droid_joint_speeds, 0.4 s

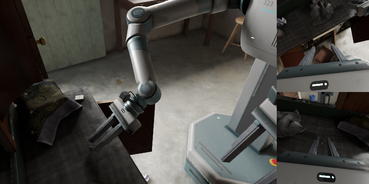R joints 78 22 -108 90 -165 63 100, 816 -92 711, 84 -1 -55, -1 -100 1, 33. L joints 101 58 -101 124 75 -69 49, 597 261 865, 40 -14 -91, -34 -94 0, 70. Torso joints 567. Camera 894 341 1268, -39 -68 -62, -86 51 0

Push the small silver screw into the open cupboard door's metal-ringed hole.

[0.02, -0.49, -0.31, -0.35, 0.04, 0.78, 0.70, 0.78, 0.00, 0.00, 0.00, 0.00, 0.01, 0.00, 0.00, 0.45, -0.002]
